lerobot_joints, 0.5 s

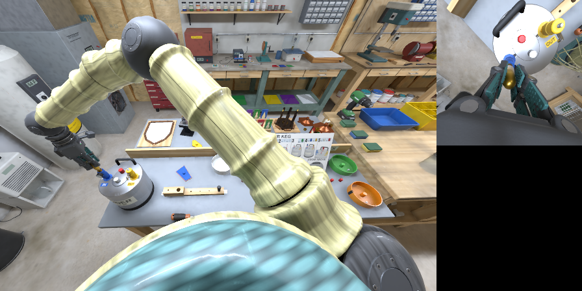R joints 117 -20 54 72 -46 -61 147, 676 380 321, 1 0 -100, -97 -24 -1, 17. Torso joints 814. Base. Head -20 48. Camera 125 -27 860, 63 -23 -74, -34 -94 0
{"j1.pos": 117.5, "j2.pos": -19.6, "j3.pos": 53.6, "j4.pos": 72.1, "j5.pos": -45.9, "j6.pos": -60.8, "j7.pos": 147.1, "grip.pos": 16, "t1.pos": 813.8, "forward.pos": 0.0, "left.pos": 0.0, "turn_left.pos": 0.0, "pan.pos": -20.0, "tilt.pos": 48.0}

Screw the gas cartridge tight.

{"j1.pos": 117.5, "j2.pos": -19.7, "j3.pos": 53.5, "j4.pos": 72.1, "j5.pos": -45.6, "j6.pos": -60.6, "j7.pos": 148.3, "grip.pos": 28, "t1.pos": 813.8, "forward.pos": 0.0, "left.pos": 0.0, "turn_left.pos": 0.0, "pan.pos": -19.8, "tilt.pos": 48.0}
